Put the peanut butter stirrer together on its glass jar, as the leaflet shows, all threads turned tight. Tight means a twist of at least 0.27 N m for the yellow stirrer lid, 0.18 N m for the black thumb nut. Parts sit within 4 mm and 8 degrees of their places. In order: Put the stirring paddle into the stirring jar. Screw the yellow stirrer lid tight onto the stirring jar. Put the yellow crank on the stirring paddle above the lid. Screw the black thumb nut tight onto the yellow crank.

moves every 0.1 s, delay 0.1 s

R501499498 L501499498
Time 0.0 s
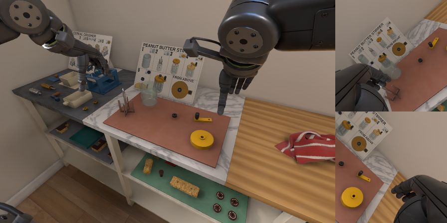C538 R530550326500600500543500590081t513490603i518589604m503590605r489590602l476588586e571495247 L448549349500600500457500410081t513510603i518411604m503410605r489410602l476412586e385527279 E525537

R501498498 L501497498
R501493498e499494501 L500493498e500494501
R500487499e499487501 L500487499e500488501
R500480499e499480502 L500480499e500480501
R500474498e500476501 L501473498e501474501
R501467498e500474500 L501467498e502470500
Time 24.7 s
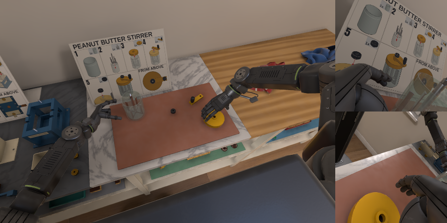C557 R553654344499600500412499453081t513476595i518602596m503603597r489603594l476599577e595562306 L441647347587534536539500408081t513511603i520411604m505410606r491467556l482467550e405611238 E483557

hold
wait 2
Lt500501500i500498500
Lt500506498i500493497m500496498r500500503l501500501
Lt500513493i499485491m499489493r499492524l501500513
Lt499516489i498483488m498486491r497461540l497482534
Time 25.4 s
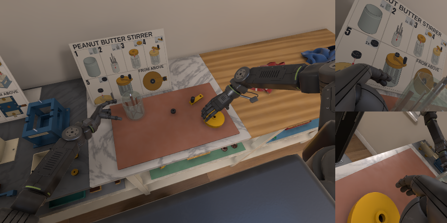C558 R553654343499600500412499453081t513476595i518602596m503603597r489603594l476599577e595562306 L441647346587534536539500408081t513512603i520409603m505409605r491467557l482467550e405612238 E483557

Lt499514488i498486488m498487490r498429528l492448532
Li499492493m499489491r500438508l492429503
Lt500504496r501464493l494447485
Lt501502498r500485492l499477484
Lr500492495l500494493
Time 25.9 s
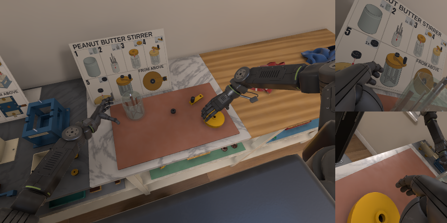C558 R553654343499600500412499453081t513476595i518602596m503603597r489603594l476599577e595562306 L441647346587534536539500408081t512530589i518390590m503391592r490397592l474400576e405612238 E483557

R499504498 Lt501500500
R499513497500500499500
R499522497
R499525498
R499521498
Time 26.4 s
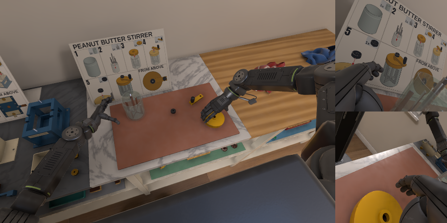C558 R553658343500600500412500453081t513476595i518602596m503603597r489603594l476599577e594565307 L441647346587534536539500408081t513531589i518390590m503389591r490389587l474395569e405612238 E483557

R499512499
hold
hold
Rt500505503i500495503m500495503r500496503l500495504
hold
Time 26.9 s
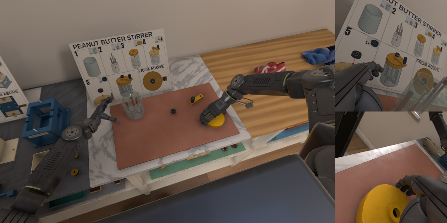C558 R553664343500600500412500453081t513476595i518602596m503603597r489603594l476599577e591569307 L441647346587534536539500408081t513531589i518390590m503389591r490389587l474395569e405612238 E483557

R500499499i500496503m500495503r500495503l500495504
Ri500497502m500496503r500495503l500494504
Rt500502501i500496503m500496503r500495503l500493504
Rt500502501i500495503m500496503r500496503
Rt500503502i500495503m500495503r500496503l499495503
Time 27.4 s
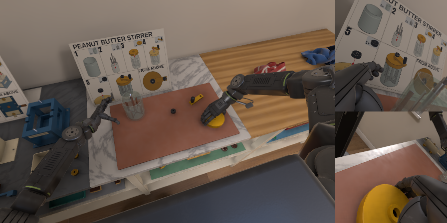C558 R553664343500600500412500453081t513482599i518595601m503595602r489596599l477586587e591569307 L441647346587534536539500408081t513531589i518390590m503389591r490389587l474395569e405612238 E483557

Rt500504502i500499500m500494502r500495502l499495502
Rt500499500m500493502r500494501l500495502
Rr500494501l500497501
Rr500494500
Rm500494501r500494500
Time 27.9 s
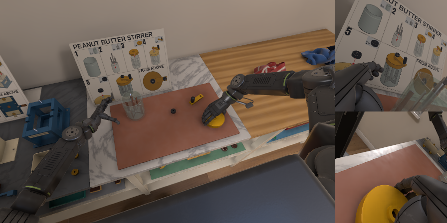C557 R553663343500600500412500452081t513482600i518593602m503593604r490588602l477578590e591569307 L441647346587534536539500408081t513531589i518390590m503389591r490389587l474395569e405612238 E483557

Ri500501500r500500501
Rr500501500
Rr500501500
Rt499507503i500498501m500499501r500501500l500509496
Rt499511504i500495502m500498501
Rt499515504i500493502m500496501
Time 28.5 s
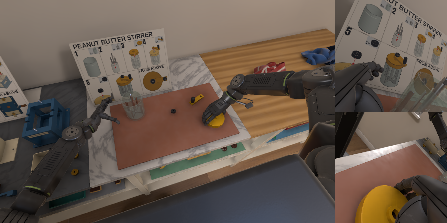C557 R553663343500600500412500453081t513483600i518593602m503592604r489588602l476583589e591569307 L441647346587534536539500408081t513531589i518390590m503389591r490389587l474395569e405612238 E483557

Rt499511503m500495501r500497501
Rm500494501r501495501
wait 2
R495485499501499500500 L509503503t500495504i500505504m500505504r500505504l502504505
R488468499 L518506507500501500500
R475455501500498500500t498507501 L524507509t500496504i500505504m500504504r500504504l502504505
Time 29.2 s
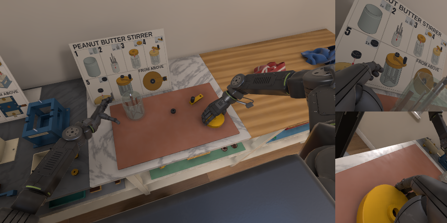C557 R553662343500600500412500452081t514487602i518592602m503593604r489589602l476586587e592568307 L442647347587534536539500408081t513530590i518391591m503391592r490390588l474395571e406612238 E483557

R463451501500497500500 L524507508i500503503m500503503r500503503
R455450502499496500500 L522507507
R451450503500496500500 L520507507t500499501i500501501
R450451503500496500500 L519507507t500499501i500503502m500502501
R449452503500496500500e480480517 L518507507t499500500i500504503m500503502r500503502l500502502
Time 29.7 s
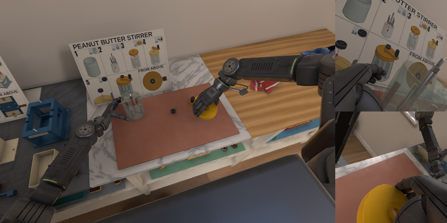C558 R538643345500600501414501449081t514488602i518592602m503593604r489589602l476586587e593558309 L451651351587534535538500407081t513525594i518397596m503396596r490396593l476400576e413614243 E483557

R448455503499496500500t497506501i499494502m501494501 L513505504t500496502i500507504m500505503r500506504l501505504
R446458503499496500500 Lt500496503i500507504m500505503l500505504
R441466503500496500500 Lt500496503i500507504m500505503r500505503l500504504
R437475503500496500500e455492523 L499499499i500505503m500504503r500505503l500506505
R433485504500496501500e447496523 Lt500498501i500505503m500504503r500505503
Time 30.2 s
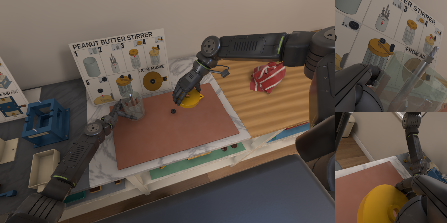C558 R515624347501600500417501444081t513488602i518592602m503593604r489589602l476586587e582551316 L457653352587534536538500407081t513521598i517405601m504402600r490402597l476405580e417615245 E483557

R432492504500496501500 Lt500496502i500503502m500504503r500505503
R431497504500496501500 Lt500496502i500501500m500505503r500505503l500505503
R432499504501496500500 L501499498t500496502m500506502r500505502
R432499504501496500500t497505501i500493502r500494501e432510508 Lt500496502m500506501r500505501
R432499504501496501500e428510503 Lt500495503m500505501r500505500
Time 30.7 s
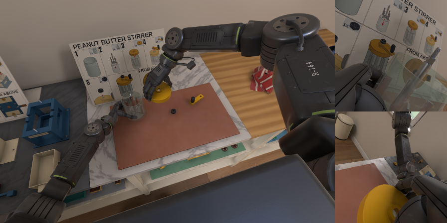C558 R487621349501600499421500439081t513488602i518592602m503593604r489589602l476586587e559552324 L456653353587534536538500408081t513516600i518407603m504410605r490410602l476413586e418615245 E483557

R434500503501496501500 Lm500505500r500505500
R440502503501497501500 Lt500498501i500501500m499500500l500497499
R460512502 Lt500489503i500508503m500502500r500501500l500496498
R480522500501499501500 Lt501479504i500513504m500505501r500502501l500499499
R496521499 Lt501473504i500516505m500508501r500504501l500502501
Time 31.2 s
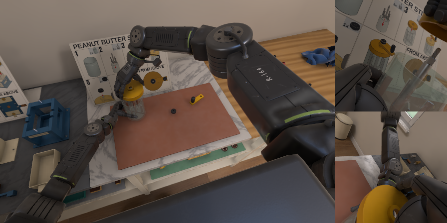C558 R461622352501600499424500434081t513487602i518591602m503592604r489588602l476586587e531557324 L457653352587534536538500407081t512513602i517408603m503413605r490414602l476411585e418615245 E483557

Lt500476503m500509501l500501500
Lt500473504i500518504m500513500l500498499
hold
Lr500505501
Lt501472504i500515503l500502501
hold
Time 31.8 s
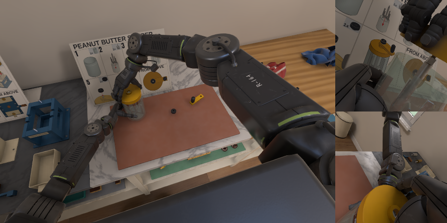C558 R459627352500600500425500434081t513487602i518591602m503592604r489588602l476586587e527561322 L457653352587534536538500407081t512511603i518412604m503414605r490414602l476412585e418615245 E483557

hold
R503499498 Ll500499499
Rt499506501i499495502m500494501
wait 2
R502499499
R503501499
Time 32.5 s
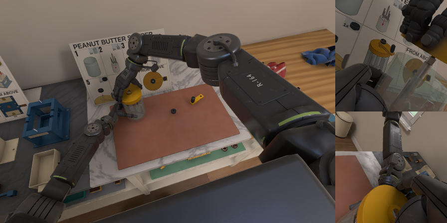C558 R459627352500600500425500434081t514487602i517592602m503592604r489588602l476586587e528561323 L457653352587534536538500407081t513511603i518412604m503414605r490414602l476411585e418615245 E483557

R504503499
R504504499 Li499513503l500499500
R504505499
R503506499
R502506499 Ll501502501
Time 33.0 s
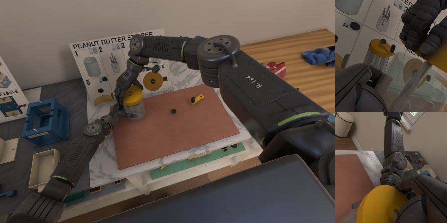C558 R460629352500600500425500434081t514487602i517592602m503592604r489588602l476586587e528562322 L457653352587534536538500407081t512511603i517412604m503414605r490414602l476410584e418615245 E483557

R501506499
R501506498
R501506498
R501506498 Lt500473504l500499499
R501506498t497506501m501494501r502494502
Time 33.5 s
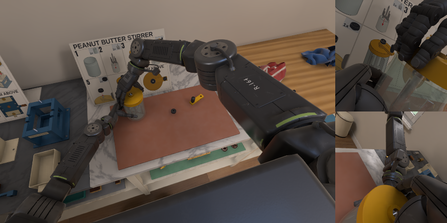C558 R460632352500600500425500434081t514487602i517592602m503592604r489588602l476586587e527564322 L457653352587534536538500407081t512511603i517412604m503414605r490414602l477412585e418615245 E483557

R502506498
R502506499
R502506499i500494502r501495501
R502507499
R502507498
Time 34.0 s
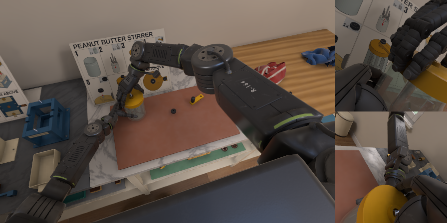C558 R460635352500600500425500434081t513488602i518592602m503592604r490588602l476586587e525566321 L457653352587534536538500407081t512511603i517412604m503414605r490414602l477411585e418615245 E483557

hold
R502502498
R502499499
hold
hold
L501499499
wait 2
R501500499501508499500t499509502i499492502m500492501r500493502l500499500
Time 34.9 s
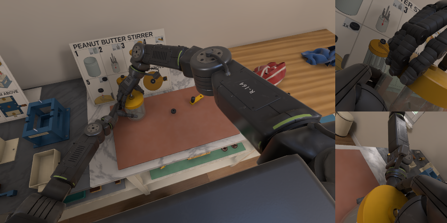C558 R460636352500600500425500434081t513488602i518592602m503592604r490589602l476586587e525567320 L457653352587534536538500407081t512511603i517412604m503414605r490414602l477411585e418615245 E483557

R501500498501528499500t499513503i499490503 Lt499474504i500512503m501513501r500506501l500499500
R500500498501547499500i499490503m500491502l500502499
R500500498501560500500l500505497
R499501497501564501500l500503498 Ll500502501
R497501495500563502500l500499501
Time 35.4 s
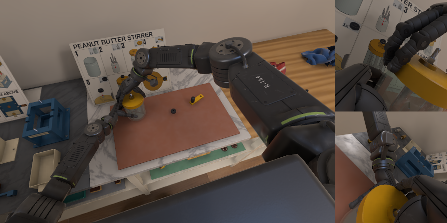C557 R459636352502600501404502473081t514488602i518591603m503592604r490588602l476588585e538563324 L457653353587534536538500407081t512511603i517411604m503413605r490414602l476410584e418615245 E483557

R500500496500545502500t497513502l500498501
R502500498499524501500
R502500499499509500500m501492501l500501499 Lt500474504l500499499
R502500499
Rr501494501l500503498
